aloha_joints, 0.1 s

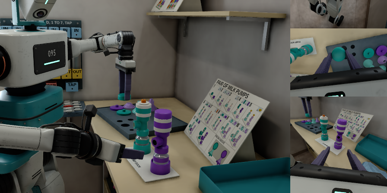R joints 57 72 -75 107 -39 35 -77, 476 -156 149, 31 86 -41, 94 -34 0, 73. L joints 94 86 -82 133 99 -99 -94, 304 346 182, -1 0 -100, -63 78 1, 57. Torso joints 380. Base. Camera 714 -959 529, -23 94 -25, 97 24 3
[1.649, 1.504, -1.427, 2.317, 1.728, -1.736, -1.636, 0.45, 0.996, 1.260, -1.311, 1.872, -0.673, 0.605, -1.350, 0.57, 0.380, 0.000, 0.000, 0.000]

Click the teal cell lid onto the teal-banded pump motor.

[1.675, 1.311, -1.388, 2.242, 1.773, -1.781, -1.586, 0.37, 0.995, 1.260, -1.311, 1.871, -0.671, 0.607, -1.352, 0.57, 0.380, 0.000, 0.000, 0.000]
